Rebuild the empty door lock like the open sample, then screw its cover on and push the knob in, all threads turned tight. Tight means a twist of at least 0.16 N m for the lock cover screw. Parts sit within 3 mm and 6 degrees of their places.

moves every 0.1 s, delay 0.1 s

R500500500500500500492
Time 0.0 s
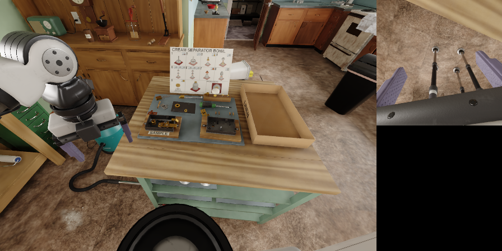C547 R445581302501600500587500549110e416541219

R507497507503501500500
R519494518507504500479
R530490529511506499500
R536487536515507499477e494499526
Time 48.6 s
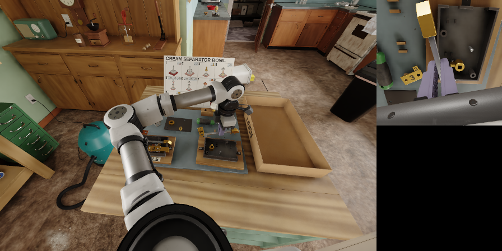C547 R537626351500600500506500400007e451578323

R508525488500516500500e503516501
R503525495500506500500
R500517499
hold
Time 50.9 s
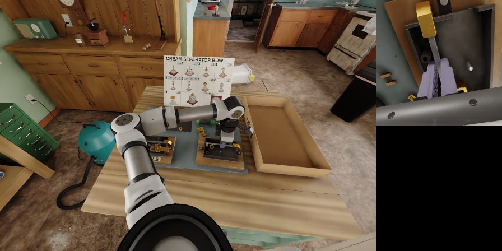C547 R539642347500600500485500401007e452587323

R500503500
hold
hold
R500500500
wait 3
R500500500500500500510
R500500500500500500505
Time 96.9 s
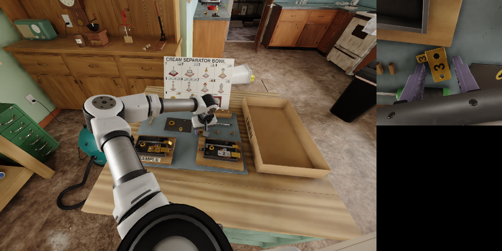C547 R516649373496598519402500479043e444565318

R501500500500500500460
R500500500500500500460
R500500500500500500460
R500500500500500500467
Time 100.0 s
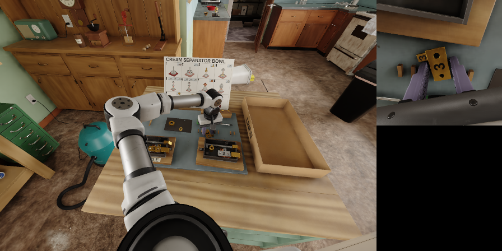C547 R525651372500600500403500478028e452571324

hold
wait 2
R500499500
R500495500
R500489500
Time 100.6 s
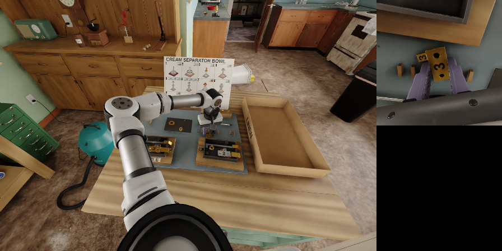C547 R525650372500600500403500477027e452570324

R500482500
R500476499500499500500
R501473496500496500500
R505475486500487500500
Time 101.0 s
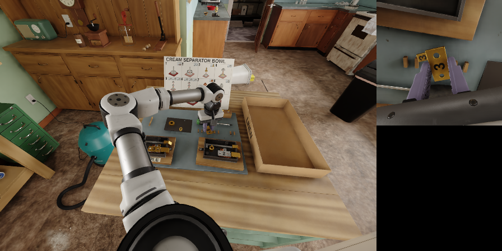C547 R525642372500600500403500476027e451567323

R510479476500478500500
R512488470500472500500
R513496468499470499500
R513500467499470499500
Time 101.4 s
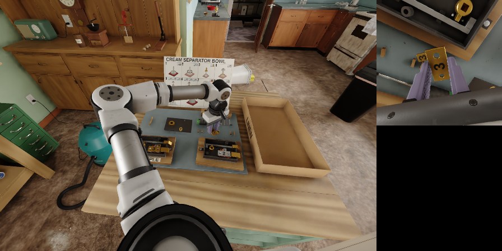C547 R529635362500600501416500445027e450560321

R513500467500470499500
R513499468500470500500
R513499468500470500500
R513500468499470499500
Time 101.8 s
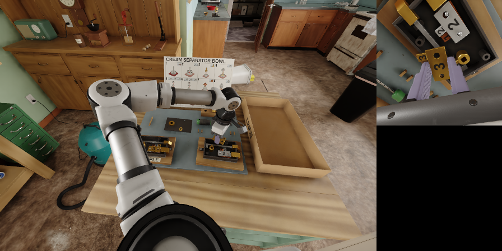C547 R535634348500600500448500415027e451556320

R512501470499471499500
R509506477500478500500
R506511486500487500500
R503509494500494500500
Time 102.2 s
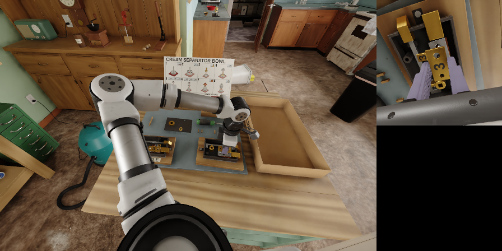C547 R539636336500600500482500402027e453552321

hold
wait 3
R500500500
R500501500
R500503500
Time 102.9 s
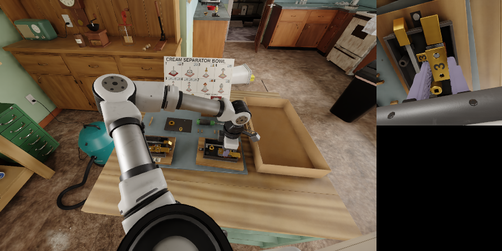C547 R540638335500600500485500401027e454553321

R500504500
R500504500
R500504500
R500505500
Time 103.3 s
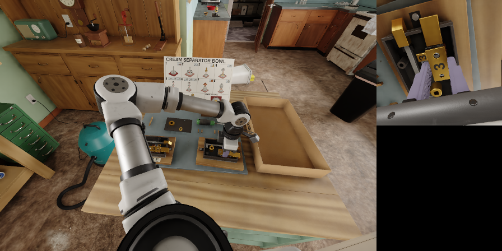C547 R540640335500600500485500401027e454554322

R500505500
R500504500
R500503500
hold
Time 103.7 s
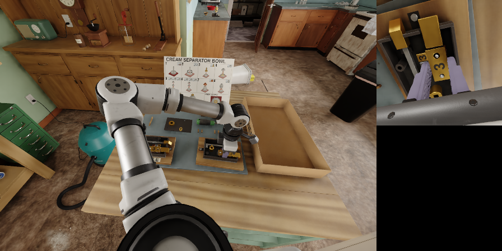C547 R540641335500600500485500401027e455555322

hold
R500501500500500499510
R500501500500500499503
R500501500500500500500
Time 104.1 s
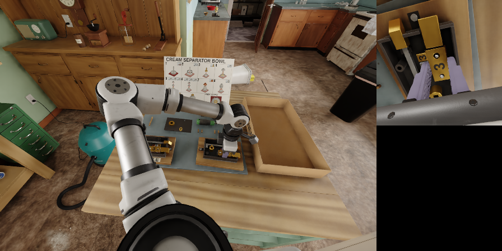C547 R540642335500600500485500401027e455555322

R500501501
hold
hold
hold
R500498501
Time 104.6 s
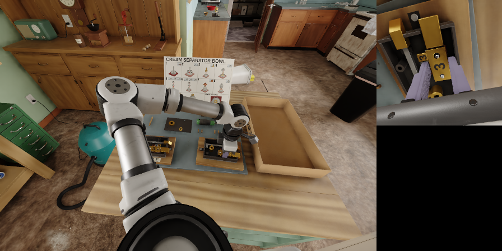C547 R540642336500600500485500401030e455555322

R500494501
R500485502
R500477503500500500503
R492479511504494499500
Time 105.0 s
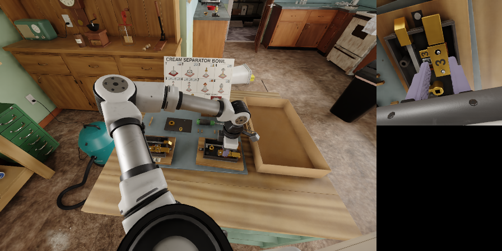C547 R540637336500600500485500401030e454554322

R480486520511485498507e479489484
R471492528516479496500e471496480
R466495532518476494509e464509478
R464496534519475492500e461515476
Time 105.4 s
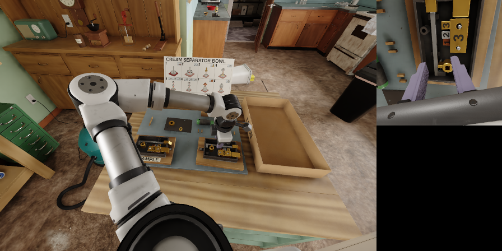C547 R531632346502598518508517402042e447550316

R463496534519474490504e464514474
R462497534515473488500e469512474
R460499535511473487500
R458501535504472488500
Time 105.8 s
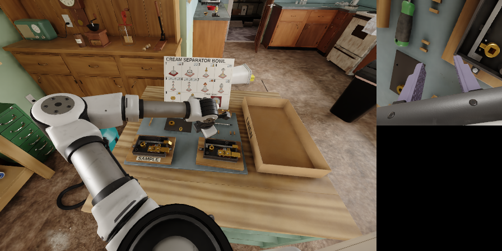C547 R515630360505591542549534420046e431556305

R457503533497472488500
R458504530491472490500
R460506527486473492500
R462506525482474495500
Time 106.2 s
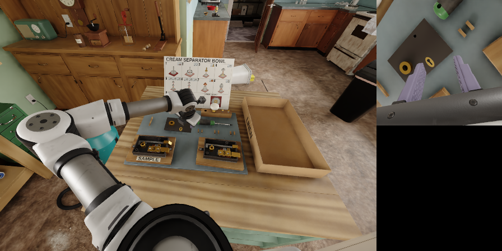C547 R497631374502593537582520446046e424562298

R463507524481474497500
R465509522482475499500
R467513520483476500500
R476519515488482501500
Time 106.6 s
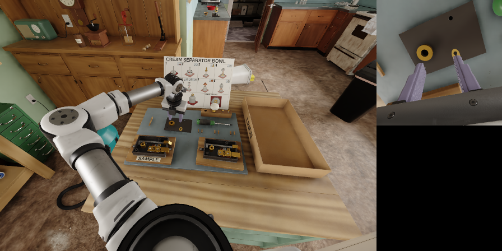C547 R481635384497599510597505478046e429565305

R487524509494491501500
R496518503498497501500
hold
R500500500
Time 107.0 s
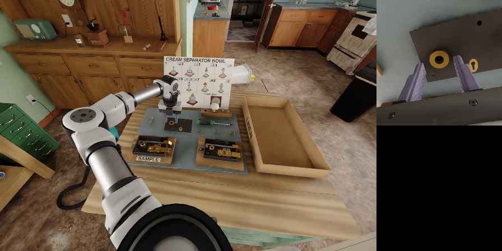C547 R476643388495600500599505490046e434569310

hold
R500500501
R501502502
R501504503500499500500
R500509502
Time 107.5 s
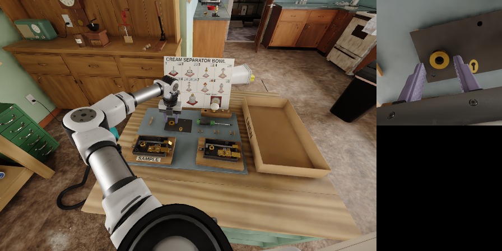C547 R476643388495600500599505490046e434570311

R499514501
R499512501
R499507500
R500503500
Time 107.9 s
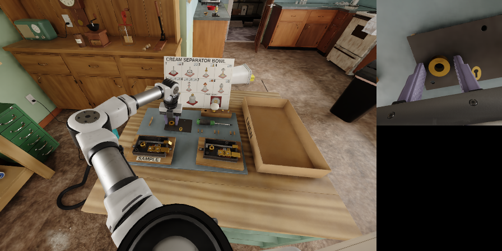C547 R476648389495600500599505491046e434572311

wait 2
R500502500500500500460
R500502500500500500460
R500502500500500499460
hold
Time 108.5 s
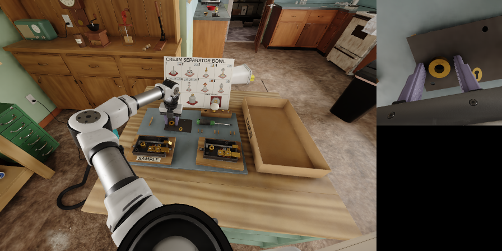C547 R476648389495600501599505491046e435572312

hold
R499502500500500500468
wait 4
R499499500
R499496500
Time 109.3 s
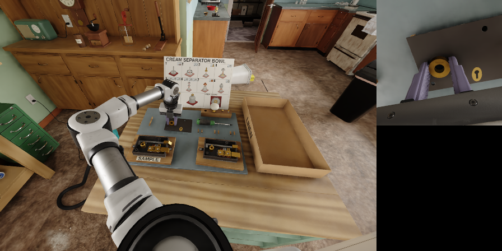C547 R476648389495600501599505491031e434572312

R499489500
R501481499
R502473499
R504469497
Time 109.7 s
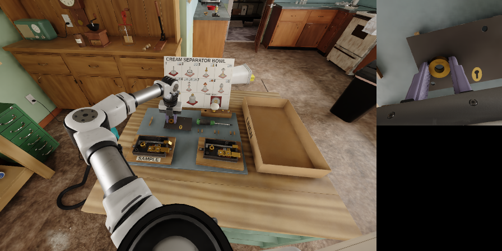C547 R476643388495600501599505491031e434570311

R516472487
R528480475500501499500
R535489468
R537496466499501498500
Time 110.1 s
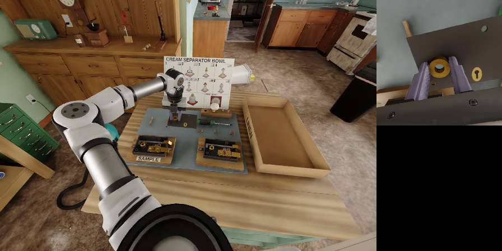C547 R484633381496600501599505490031e433564309

R538499465499501498500
R538500465
R538499465500501498500
R538499465
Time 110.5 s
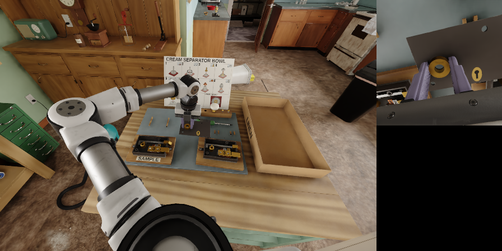C547 R500633366497600501599503489031e433561308

R538499465499502498500e507502507
R539500465e509501509
R538500465e511499510
R535500467500501498500e513498510
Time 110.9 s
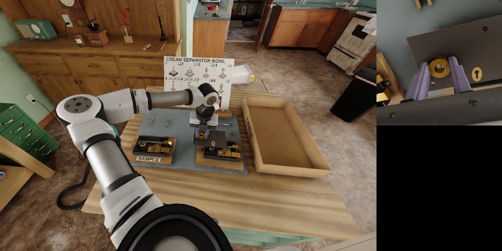C547 R516633351499600500599501487031e436560311

R526506476e511502509
R515513487e506508507
R506511495e503507504
hold
